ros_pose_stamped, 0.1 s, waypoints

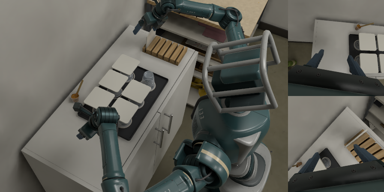R 557 -339 964, 46 6 -89, -43 -86 -28, 110. L 469 261 991, 50 -9 -86, -17 -99 0, 76. Base. Camera 26 707 2002, 27 -54 -80, -88 -48 3
right_pose: {position: {x: 0.5572, y: -0.3393, z: 0.9642}, orientation: {x: -0.939, y: 0.249, z: -0.219, w: 0.090}}
right_gripper: {position: 0.1096}
left_pose: {position: {x: 0.4688, y: 0.2614, z: 0.9907}, orientation: {x: 0.962, y: -0.082, z: 0.259, w: 0.023}}
left_gripper: {position: 0.0756}
base: {forward: 0.0000, left: 0.0000, turn_left: 0.000}

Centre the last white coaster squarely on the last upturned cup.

right_pose: {position: {x: 0.5593, y: -0.3733, z: 0.9642}, orientation: {x: -0.941, y: 0.159, z: -0.294, w: 0.058}}
left_pose: {position: {x: 0.4689, y: 0.2617, z: 0.9901}, orientation: {x: 0.963, y: -0.082, z: 0.255, w: 0.023}}
base: {forward: -0.0006, left: -0.0001, turn_left: 0.000}
